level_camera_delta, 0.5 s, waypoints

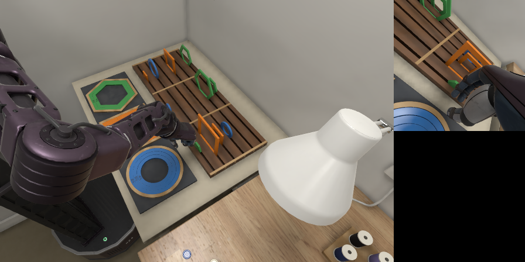R -56 615 389, -14 99 -9, 84 17 52, 16, tips 12 25 104, 20 53 106, 6 54 105, -8 34 56, -18 32 50. Base. Camera 1567, -1 82 58, 100 1 0

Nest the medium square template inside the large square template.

R585438549511500483500t500500500m500500500l500500500
